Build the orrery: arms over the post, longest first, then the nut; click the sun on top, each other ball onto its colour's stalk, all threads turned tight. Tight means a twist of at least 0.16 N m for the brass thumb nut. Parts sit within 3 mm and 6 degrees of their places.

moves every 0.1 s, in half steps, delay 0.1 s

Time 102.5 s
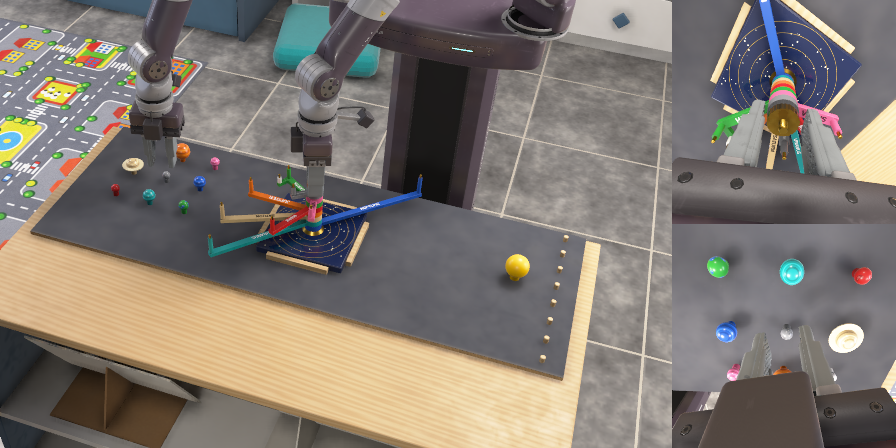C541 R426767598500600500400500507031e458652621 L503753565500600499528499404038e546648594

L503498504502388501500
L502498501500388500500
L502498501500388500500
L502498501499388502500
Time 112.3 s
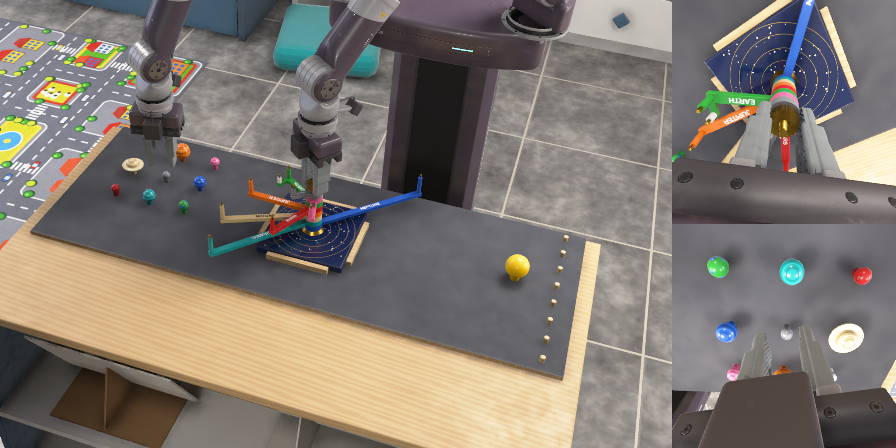C541 R426767598500600500400500507031e458652621 L504754566500600500533500405027e546649594

L500498500497612501500
L500498500497612501500
L500498500497612501500
L500498500497612501500
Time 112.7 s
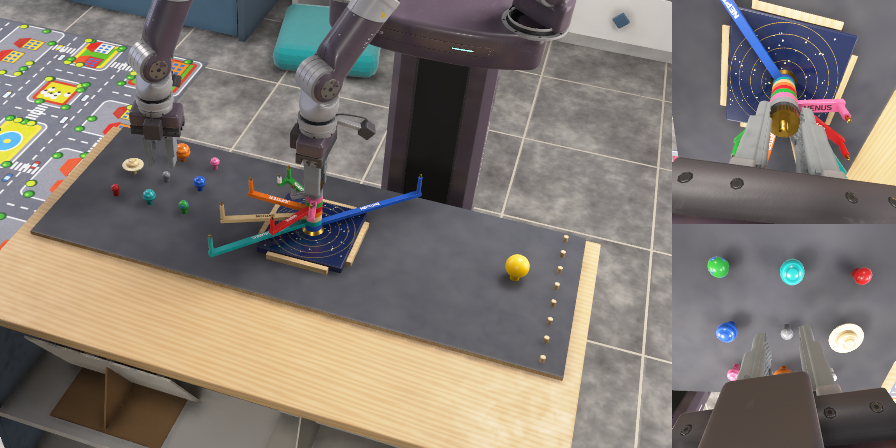C541 R426767598500600500400500507031e458652621 L504754565500600500451501413027e546649594

L500498500497612501500
L499498502497612501500
L499498502497612501500
L499498502499614502500
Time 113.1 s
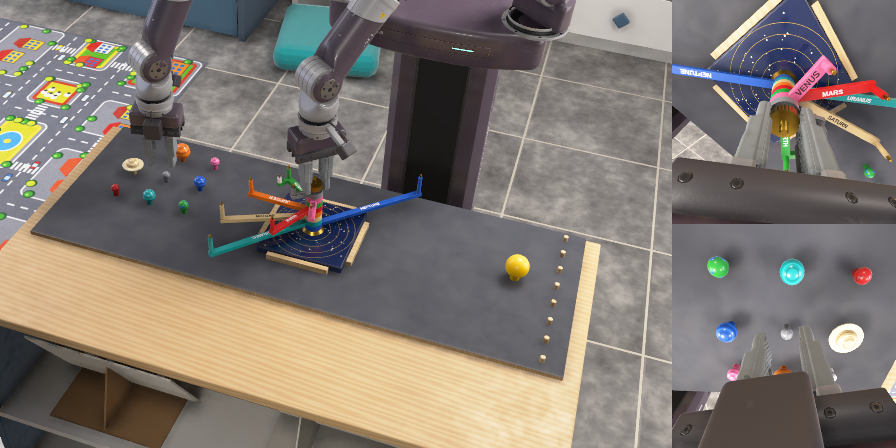C541 R426767598500600500400500507031e458652621 L503754565500600500402501478027e546649594

L501498503499614502500
L501498503499604502500
L501498503499566502500
hold
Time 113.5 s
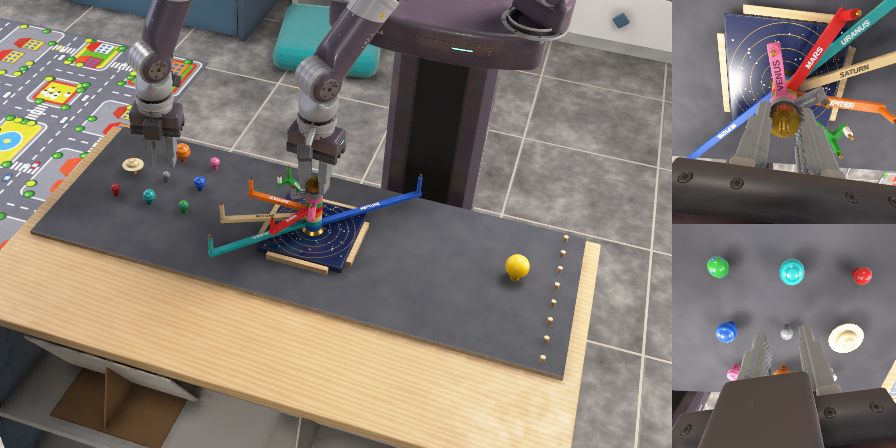C541 R426767598500600500400500507031e458652621 L503754565500600500415500553027e546649594

hold
hold
hold
L501498503499454502511
L502498501499406502500
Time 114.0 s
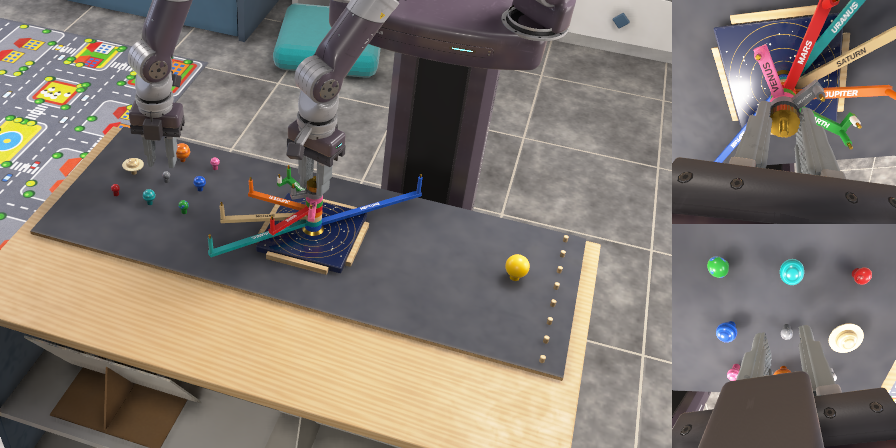C541 R426767598500600500400500507031e458652621 L503754565500600500415500553027e546649594

L502498501500388500500
L504498502500386500500
L504500502500386500500
L504498502499388502500
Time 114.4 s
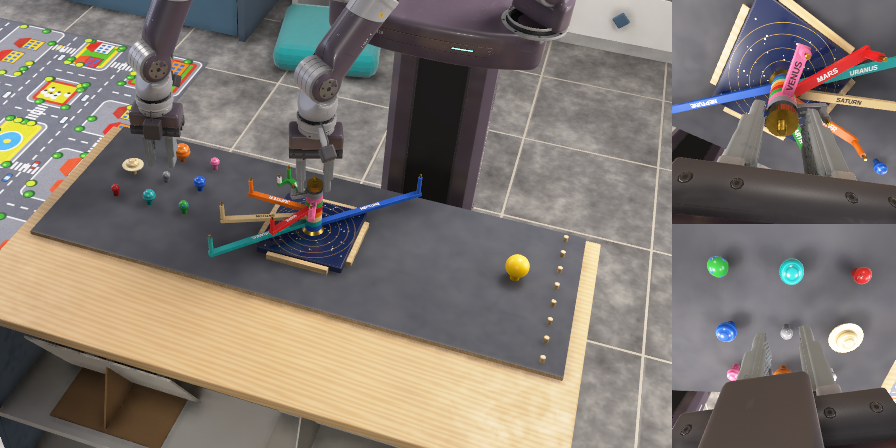C541 R426767598500600500400500507031e458652621 L503754566500600500403500474038e546649594

L502498501499386502500
L502498501502388501500
L504498502502390501500
L504498502500388500500
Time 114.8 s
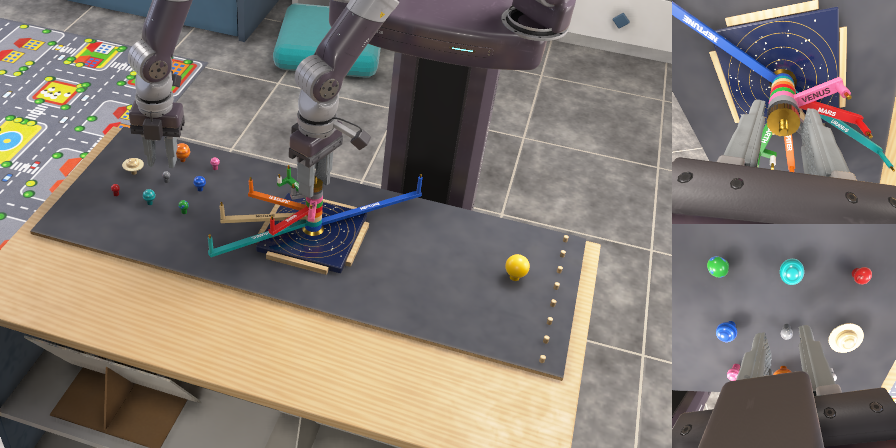C541 R426767598500600500400500507031e458652621 L503754565500600500456500410038e546649594

L504498502500388500500
L502498501500388500500
L502498501502388501500
L504498502501388503500
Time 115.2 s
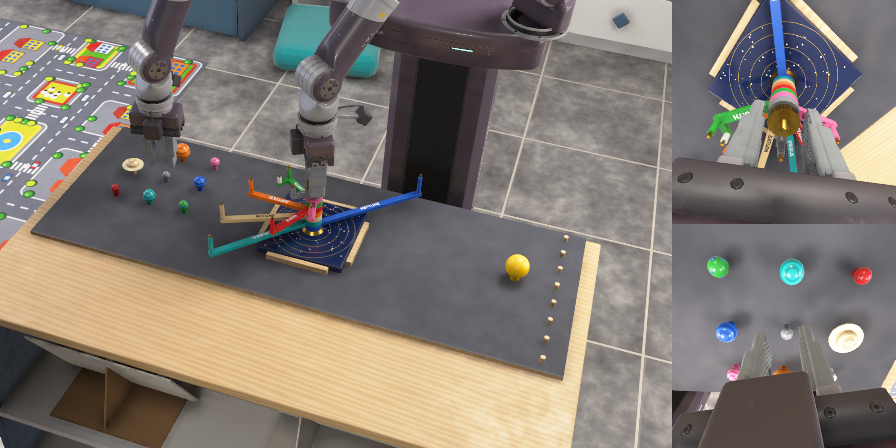C541 R426767598500600500400500507031e458652621 L503754566500600500537500407038e546649594

L504498502499386502500
L502498501500386500500
L501498503500390500500
L501498503500390500500
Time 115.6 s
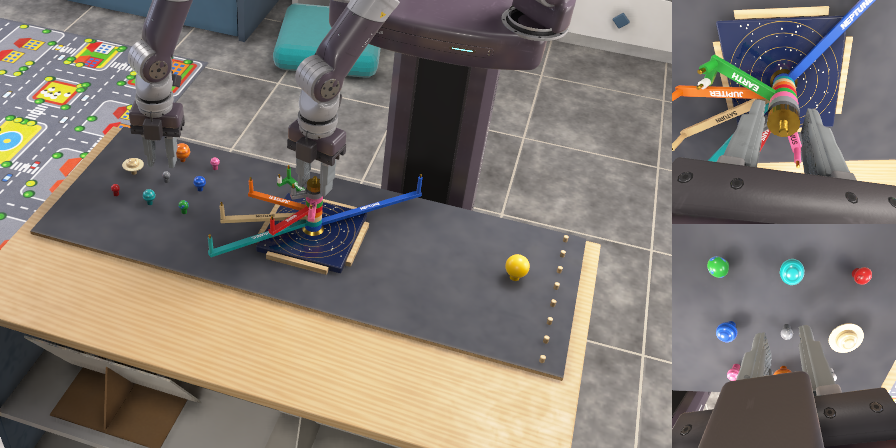C541 R426767598500600500400500507031e458652621 L503754566500600500594500467038e546649594

L502498501501386503500
L502498501501386503500
L504498502500388500500
L502498501500388500500
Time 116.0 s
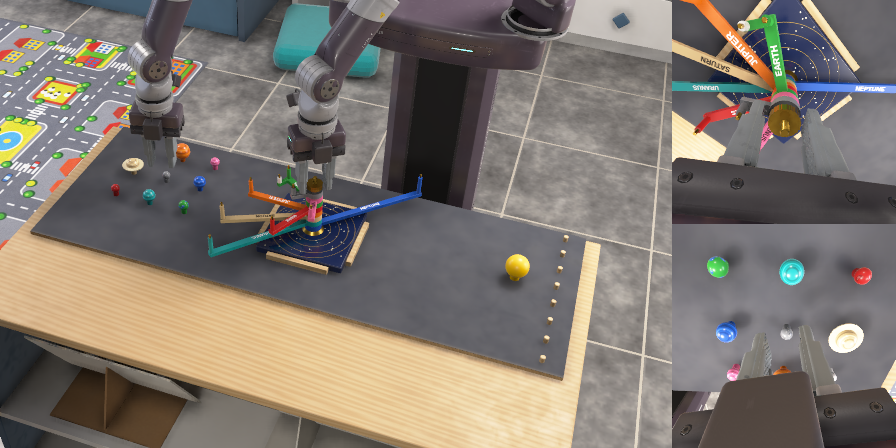C541 R426767598500600500400500507031e458652621 L503754566500600500588500548038e546649594

L502498501500386500500
L502498501499388502500
L502498501499388502500
L504498502502396501500
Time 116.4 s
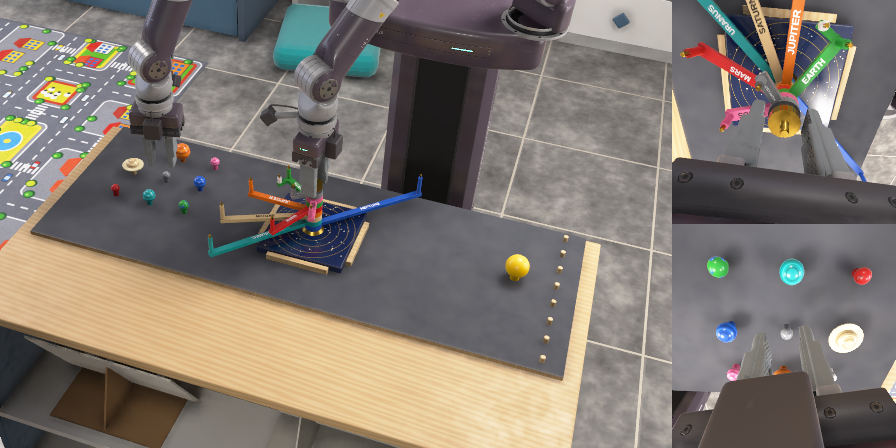C541 R426767598500600500400500507031e458652621 L503754566500600500522500598038e546649594

L504498502500434500500
L502498501500478500462
hold
hold
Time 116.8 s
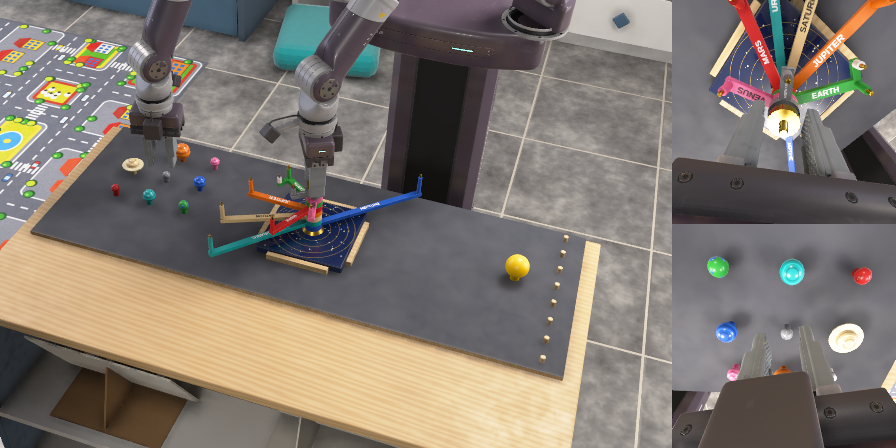C541 R426767598500600500400500507031e458652621 L503754566500600500482500598038e546649594

hold
hold
hold
L504498502500508500500
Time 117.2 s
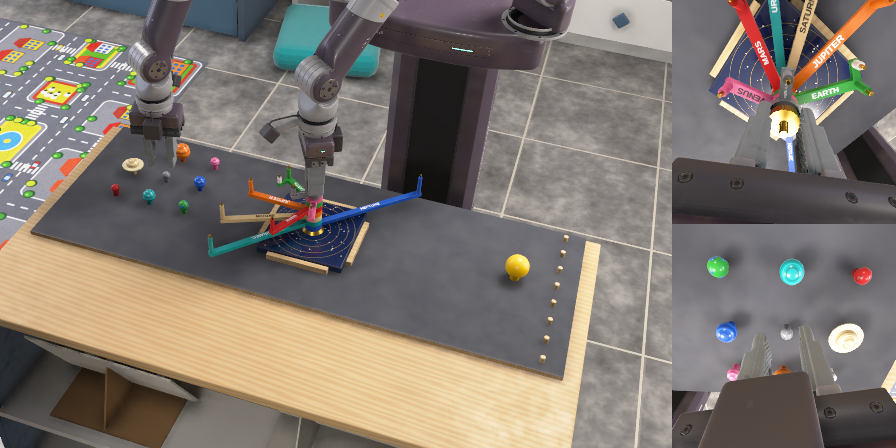C541 R426767598500600500400500507031e458652621 L503754566500600500482500598027e546649594

L504498502500546500500
L504498502500588500500
L504498502498608499500
L504498502498612499500
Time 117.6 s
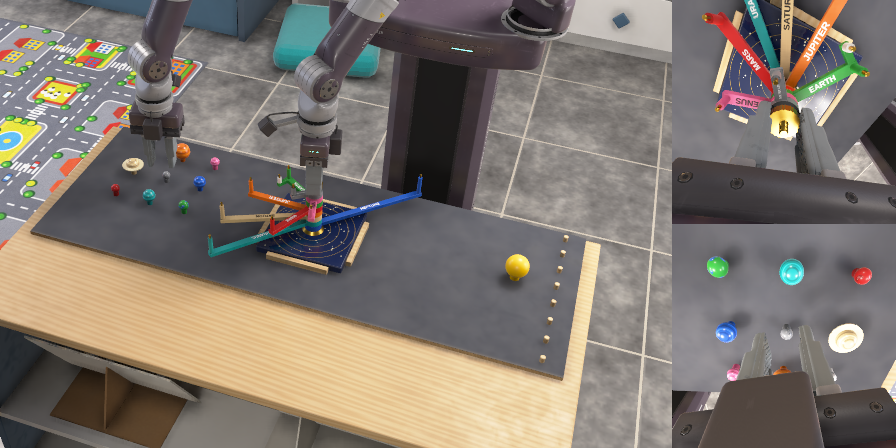C541 R426767598500600500400500507031e458652621 L503754566500600500526500597027e546649594

L504498502498614499500
L504498502498614499500
L504498500500612500500
L503498499499612502500
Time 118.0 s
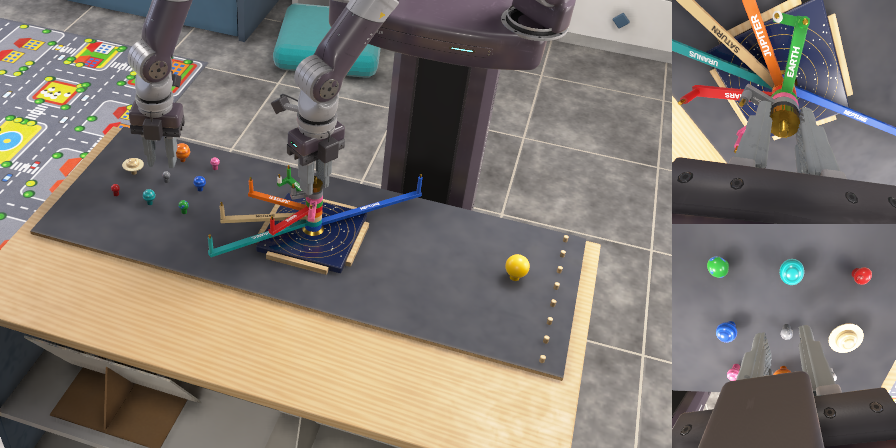C541 R426767598500600500400500507031e458652621 L503754566500600500589500545027e546649594

L503498499497614501500
L503498499497614501500
L503498499500612500500
L503498499500614500500
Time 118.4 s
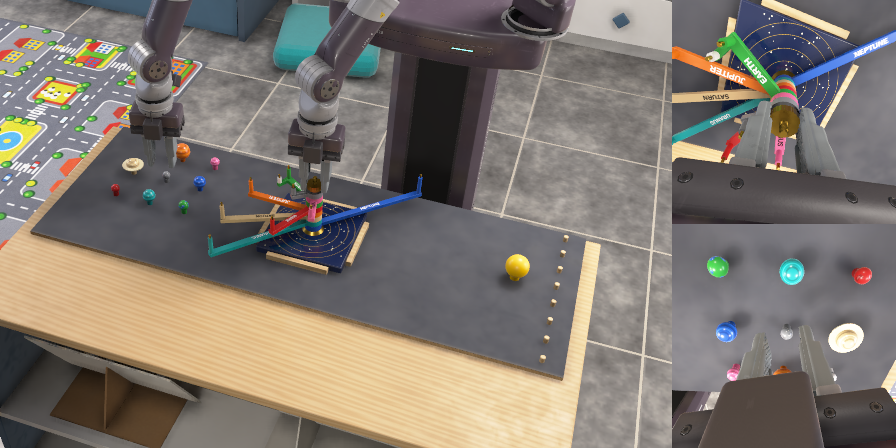C541 R426767598500600500400500507031e458652621 L503754566500600500593500462027e546649594

L501498498497612501500
L501498498497612501500
L500498500498614499500
L500498500497614501500
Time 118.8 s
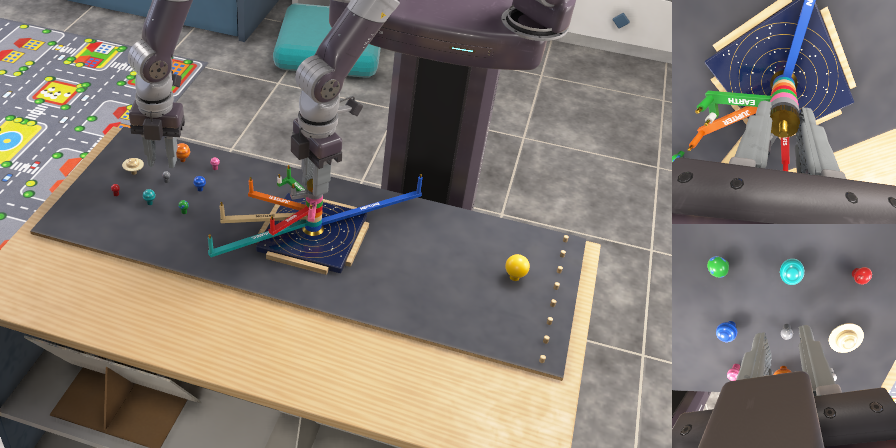C541 R426767598500600500400500507031e458652621 L504754566500600500534500406027e546649594

L500498500497614501500
L500498500497612501500
L500498500497612501500
L500498500497612501500
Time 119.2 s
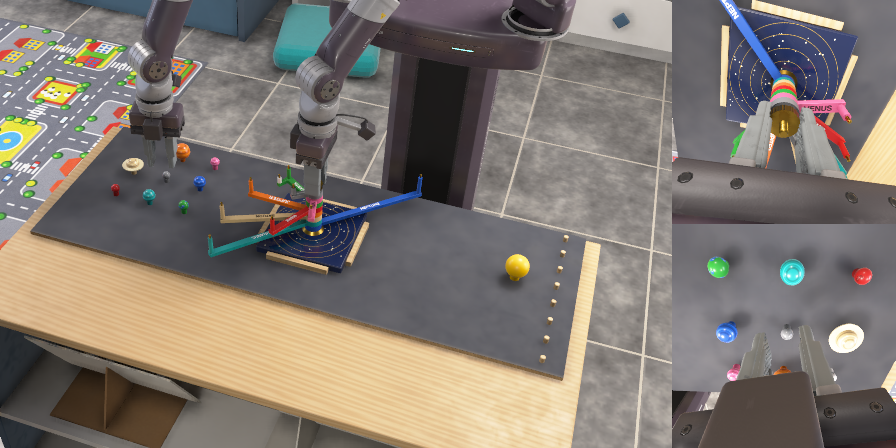C541 R426767598500600500400500507031e458652621 L504754565500600500451501413027e546649594

L499498502497614501500
L499498502497612501500
L499498502499612502500
L501498503499614502500
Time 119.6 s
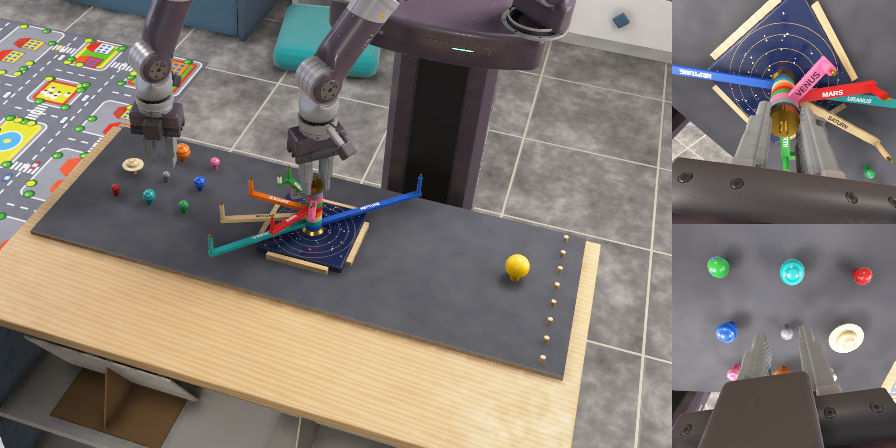C541 R426767598500600500400500507031e458652621 L503754565500600500402500478027e546649594

L501498503499614502500
L501498503499604502500
L501498503499564502500
L501498503499524502500
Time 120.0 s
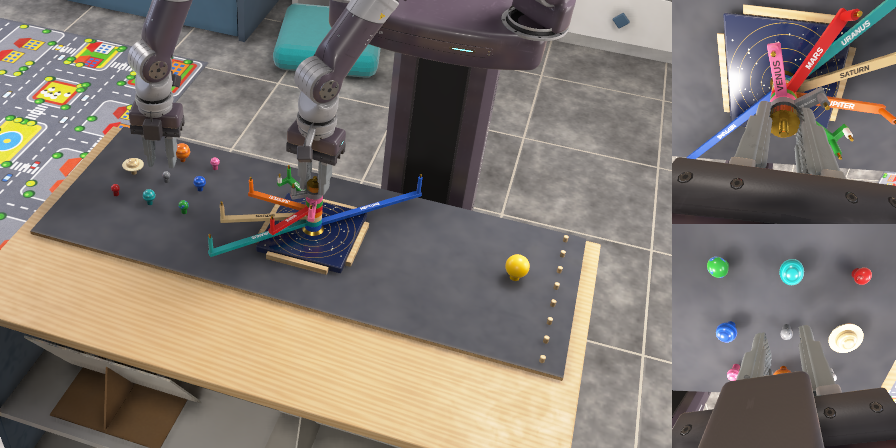C541 R426767598500600500400500507031e458652621 L503754565500600500415500553027e546649594

L501498503499504502500
hold
hold
L501498503499452502511
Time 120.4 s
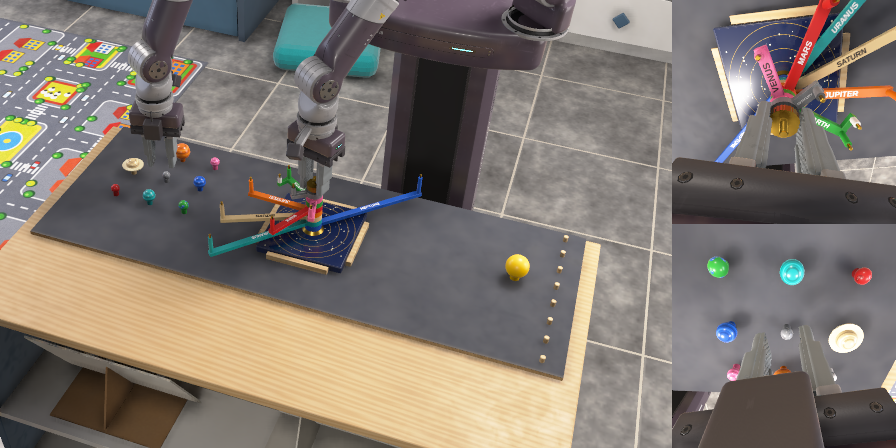C541 R426767598500600500400500507031e458652621 L503754565500600500418500557027e546649594

L501498503499404502500
L502498501499386502500
L504498500500386500500
L504500500500386500500
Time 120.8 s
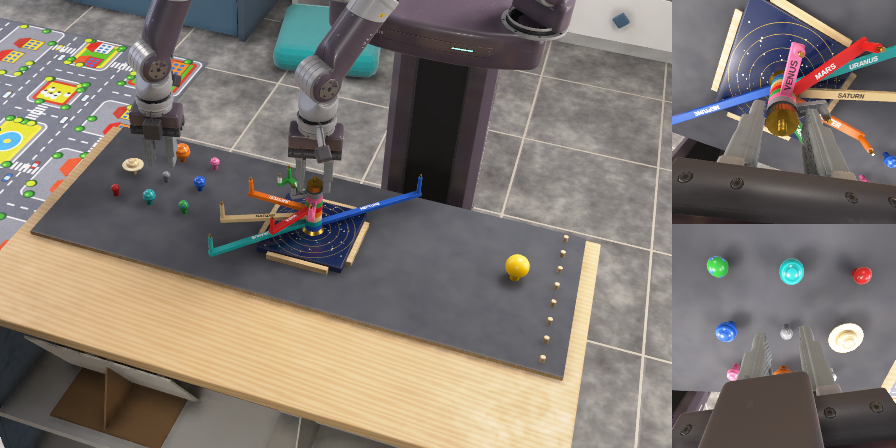C541 R426767598500600500400500507031e458652621 L503754565500600500401500483038e546649594

L504500502500386500500
L504498502501386503500
L502498501501386503500
L502498501500386500500
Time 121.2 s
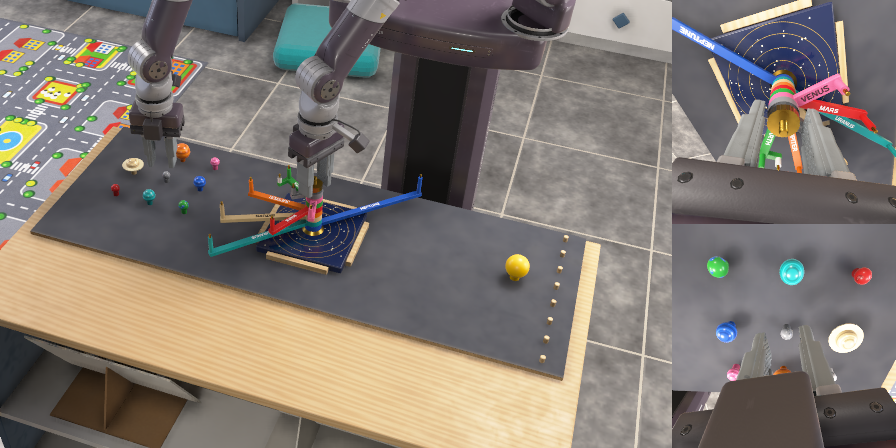C541 R426767598500600500400500507031e458652621 L503754565500600500449500414038e546649594

L504498502500388500500
L504498502500386500500
L504498502502384501500
L501498503502386501500
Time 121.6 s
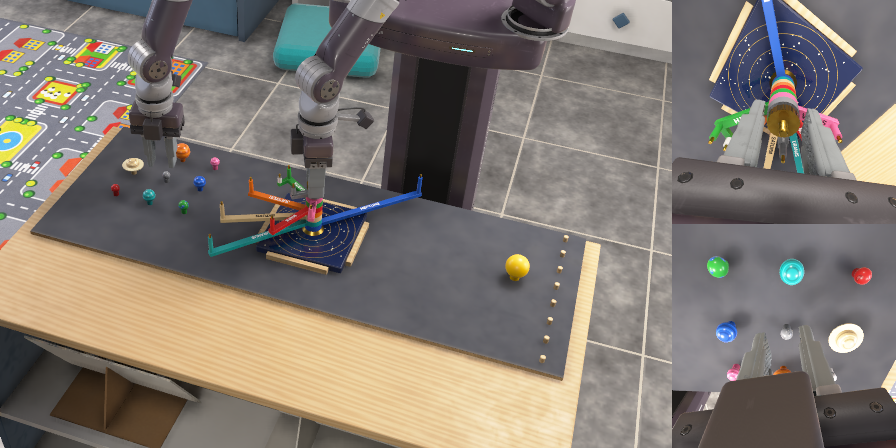C541 R426767598500600500400500507031e458652621 L503754565500600500531500405038e546649594

L501498503500386500500
L502498501500386500500
L504498502499386502500
L504498502499386502500
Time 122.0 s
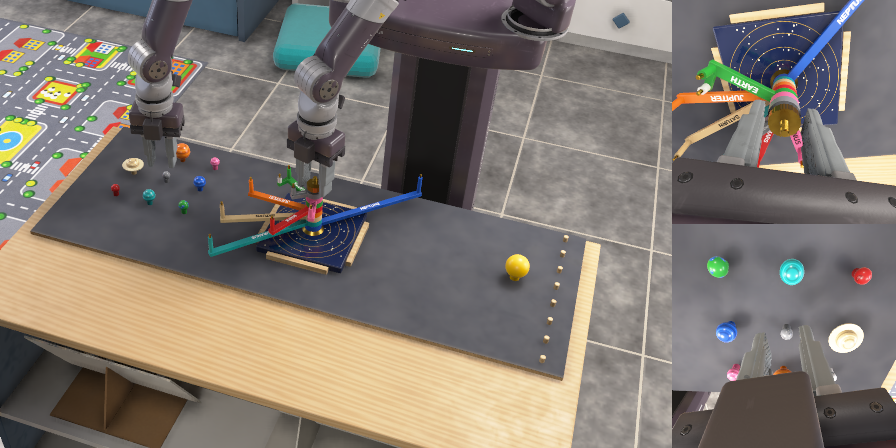C541 R426767598500600500400500507031e458652621 L503754566500600500592500461038e546649594

L502498501502386501500
L502498501502388501500
L502498501499386502500
L501498503499386502500
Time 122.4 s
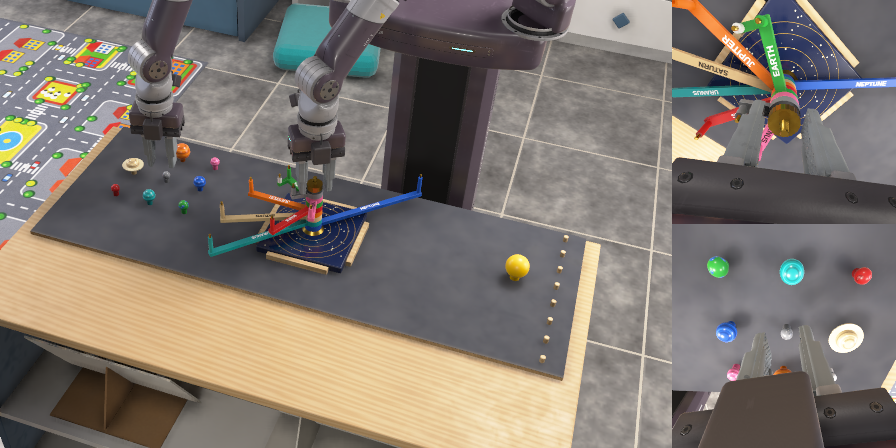C541 R426767598500600500400500507031e458652621 L503754566500600500590500544038e546649594

L501498503500394500500
L502498501500434500500
L502498501500476500462
hold
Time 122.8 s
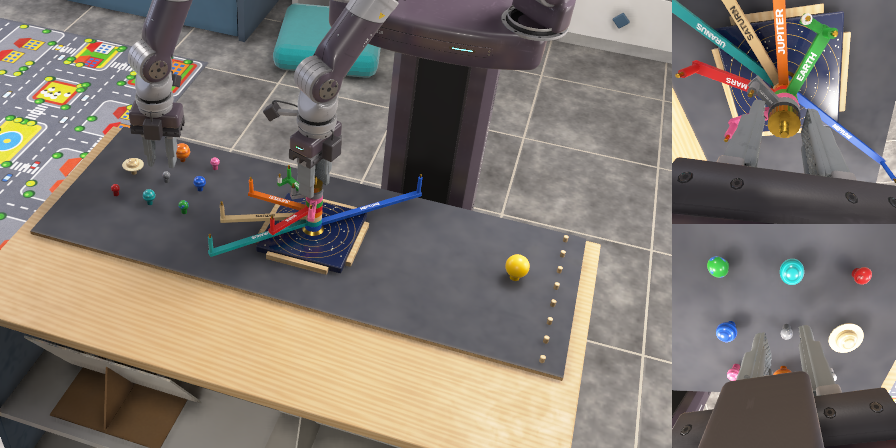C541 R426767598500600500400500507031e458652621 L503754566501600500557500582028e546649594

hold
hold
L502498501499508502500
L504498502499542502500
L504498502500580500500
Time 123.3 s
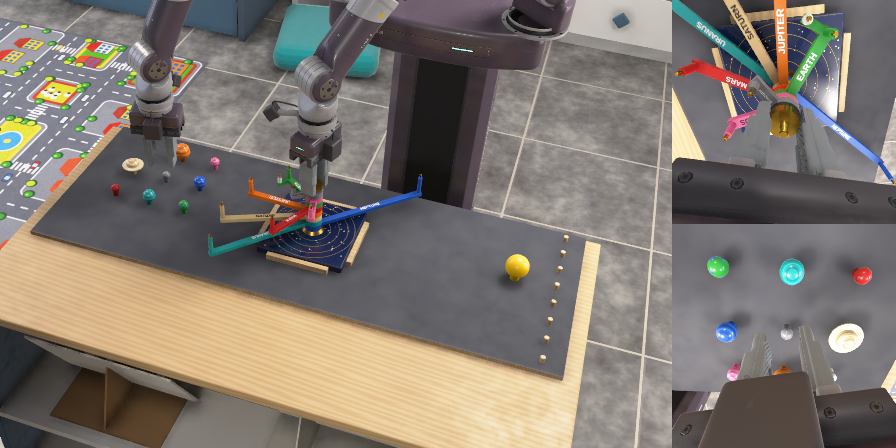C541 R426767598500600500400500507031e458652621 L503754566500600500561500579028e546649594

L504498502500598500500
L502498501500600500500
L502498501500600500500
L502498501500600500500
